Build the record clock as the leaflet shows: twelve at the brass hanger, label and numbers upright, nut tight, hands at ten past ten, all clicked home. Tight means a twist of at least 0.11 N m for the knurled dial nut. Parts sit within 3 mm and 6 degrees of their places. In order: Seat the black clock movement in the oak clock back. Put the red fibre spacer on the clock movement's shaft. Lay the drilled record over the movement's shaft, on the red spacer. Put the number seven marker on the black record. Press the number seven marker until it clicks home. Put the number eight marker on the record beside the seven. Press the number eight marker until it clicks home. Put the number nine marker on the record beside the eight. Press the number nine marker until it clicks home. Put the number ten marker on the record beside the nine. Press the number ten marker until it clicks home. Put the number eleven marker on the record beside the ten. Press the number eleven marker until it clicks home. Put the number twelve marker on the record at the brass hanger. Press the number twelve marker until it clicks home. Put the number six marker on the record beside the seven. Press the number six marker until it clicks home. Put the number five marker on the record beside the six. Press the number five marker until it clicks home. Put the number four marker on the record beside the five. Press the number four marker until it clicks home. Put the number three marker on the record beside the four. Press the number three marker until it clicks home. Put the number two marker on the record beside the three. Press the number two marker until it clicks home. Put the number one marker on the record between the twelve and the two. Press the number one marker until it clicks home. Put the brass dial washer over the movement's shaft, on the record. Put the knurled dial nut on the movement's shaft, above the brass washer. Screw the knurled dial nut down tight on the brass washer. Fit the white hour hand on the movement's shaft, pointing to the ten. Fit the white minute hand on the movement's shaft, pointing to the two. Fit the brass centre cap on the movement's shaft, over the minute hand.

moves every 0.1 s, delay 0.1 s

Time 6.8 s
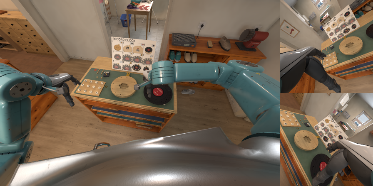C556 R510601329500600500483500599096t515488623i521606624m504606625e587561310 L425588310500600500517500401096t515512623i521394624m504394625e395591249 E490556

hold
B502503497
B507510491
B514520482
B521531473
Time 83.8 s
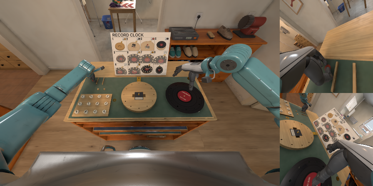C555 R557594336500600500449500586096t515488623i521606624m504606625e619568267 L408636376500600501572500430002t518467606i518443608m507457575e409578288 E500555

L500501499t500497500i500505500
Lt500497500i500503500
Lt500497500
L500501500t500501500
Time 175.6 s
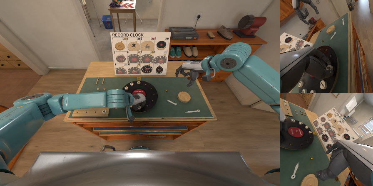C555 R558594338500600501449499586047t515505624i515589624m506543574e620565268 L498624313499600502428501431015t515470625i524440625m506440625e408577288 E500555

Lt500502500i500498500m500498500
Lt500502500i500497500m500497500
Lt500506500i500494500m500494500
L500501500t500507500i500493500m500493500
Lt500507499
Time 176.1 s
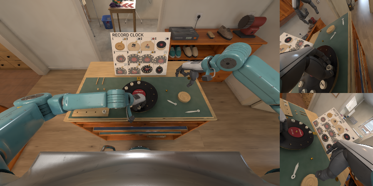C555 R558594338500600501449499586047t515505624i515589624m506543574e620565268 L498624313499600502428501431022t515473625i524436625m507436625e408577288 E500555

hold
L500499500
L500494500t500499500i499499500
L501488501t500497500
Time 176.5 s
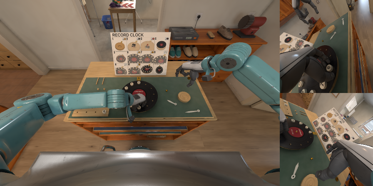C555 R558594338500600501449499586047t515505624i515589624m506543574e620565268 L498624313499600502428501431033t515479624i524431625m507431625e408577288 E500555

L505488506502500496500
L509493512504500493500t500498500
L507502511504500493500
L505508506
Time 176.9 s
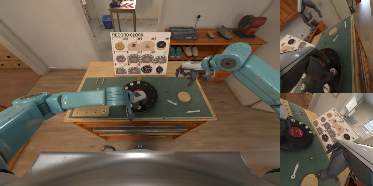C555 R558594338500600501449499586047t515505624i515589624m506543574e620565268 L500621315503600505428506431031t515477624i523430625m507431625e408577288 E500555

L502510502501500498500
L501513501
Lt500497500
L499513501
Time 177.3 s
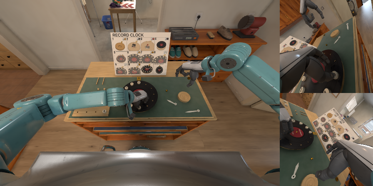C555 R558594338500600501449499586047t515505624i515589624m506543574e620566269 L502622317508599507428511432033t515479624i523430625m507431625e408578288 E500555

Lt501495501
hold
L499511501t501499501i500496500m500495500
L499505501t501505501i500491500m500491500
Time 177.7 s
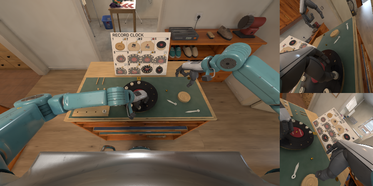C555 R558594338500600501449499586047t515505624i515589624m506543574e620566269 L502622317507600506428510432033t515478624i523430625m507431625e408578288 E500555

L497498501t501506500
L487490502501503499500t501508500e485488499
L475484502501507500500t500506500e473478497
L461487502500510501500t500502500e462472490
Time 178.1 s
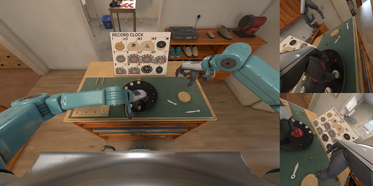C555 R558594338500600500449500586047t515505624i515589624m506543574e620565268 L500620317507600506427510433046t516483625i523422626m507422625e405576287 E500555

L453494503499511502500t499500500e457470484
L449498504499512502500
L448499504499513502500
L447500504499513502500
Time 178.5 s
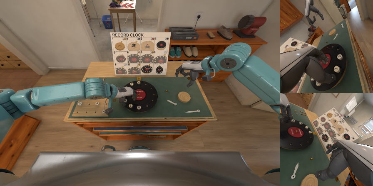C555 R558594338500600501449499586047t515505624i515589624m506543574e620565268 L481616318506600505417507445048t515485625i523421625m507422625e389564281 E500555

L448500504498513502500
L448501504498513502500
L448501504499513502500
L448502503499514502500
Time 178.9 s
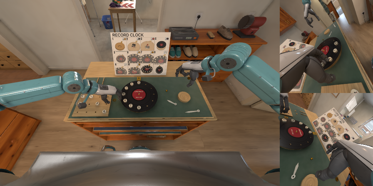C555 R558594338500600501449499586047t515505624i515589624m506543574e620565268 L459616320504600503408504461048t515485625i523421625m507422625e377553271 E500555

L450502504499514502500
L456506503499512502500
L464510502499509502500
L477511501499506502500
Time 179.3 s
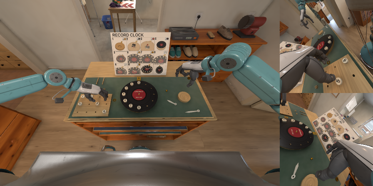C555 R558594338500600501449499586047t515505624i515589624m506543574e620565268 L438618321502600501402502479048t515485625i523421625m507422625e372551264 E500555

L490511501
L498508501
L500503500
hold
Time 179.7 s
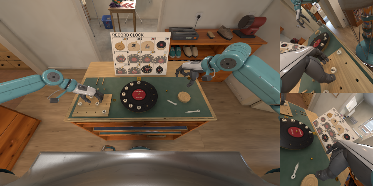C555 R558594338500600501449499586047t515505624i515589624m506543574e620565268 L432622321500600500401500485048t515485625i523421625m507422625e372552263 E500555

hold
hold
L500508501t500494500i500505500m500505500
L500516501
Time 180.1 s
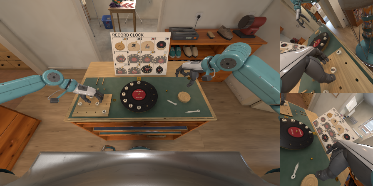C555 R558594338500600501449499586047t515505624i515589624m506543574e620565268 L432622321500600500401500484048t515485625i523422625m507422625e372552263 E500555

L500519500t500495500i500505500m500505500
L501515500t500494500i500505500m500505500
L501509500i500505500m500505500
Lt500495500i500505500m500505500
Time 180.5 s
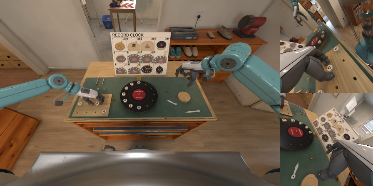C555 R558594338500600501449499586047t515505624i515589624m506543574e620565268 L432629322500600500401500484033t515477625i523429626m507429625e374555264 E500555

Lt500494500i500505500m500505500
Lt500493499i500505500m500505500
Lt500493499i500506500m500505500
Lt500494500i500506500m500505500
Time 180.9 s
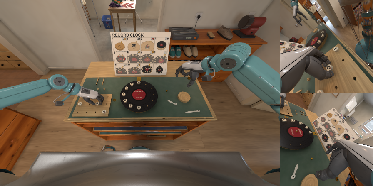C555 R558594338500600501449499586047t515505624i515589624m506543574e620565268 L432629322500600500401500484021t515472625i523435626m507435625e374555264 E500555

Lt500496500i500506500m500505500
Lt500501500i500501500m500503500
Lt500496498i500502499m500502499
Lt501493498i500503499
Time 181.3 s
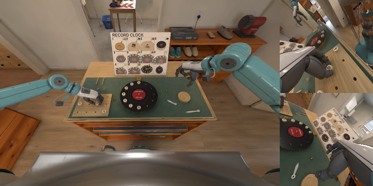C555 R558594338500600501449499586047t515505624i515589624m506543574e620565268 L432629322500600500401500484017t515470625i524438626m507439626e374555265 E500555

Lt501492498m500502499
hold
Li499504499
Lt501494499
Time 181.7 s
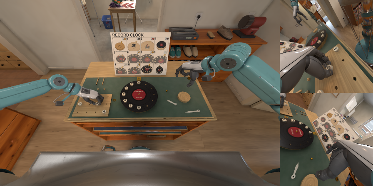C555 R558594338500600501449499586047t515505624i515589624m506543574e620565268 L432629322500600500401500484015t515469624i524439626m507439626e374555264 E500555

L500500500
L500494500
L500487500e497491499
L500479500
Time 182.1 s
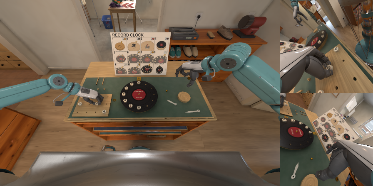C555 R558594338500600501449500586047t515505624i515589624m506543574e620565268 L432628322500600500401500484015t515469625i524439626m507439626e374555264 E500555

L505475500
L522476499500496500500
L540481497500492500500
L552488496500489500500
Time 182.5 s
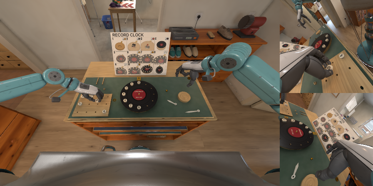C555 R558594338500600501449499586047t515505624i515589624m506543574e620565268 L438618321500600500402500481015t515469625i524439626m507439626e373550264 E500555

L556494496500489499500
L558498496500488499500
L558499496500488499500e523509530
L558500495500488500500
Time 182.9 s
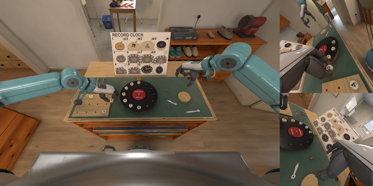C555 R558594338500600501449500586047t515505624i515589624m506543574e620565268 L462616320500600500406500465015t515469625i524439626m507439626e378553273 E500555

L557499496500488500500
L557500496500488499500
L557500496500488499500
L557501495500488499500
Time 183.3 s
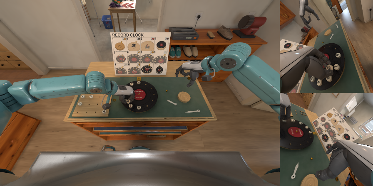C555 R558594338500600501449500586047t515505624i515589624m506543574e620565268 L486616318500600500414500449015t515469625i524439626m507439626e392560286 E500555

L555502496500488500500e552519522
L547506497501490500500e547516516
L536510497501492500500
L520511498
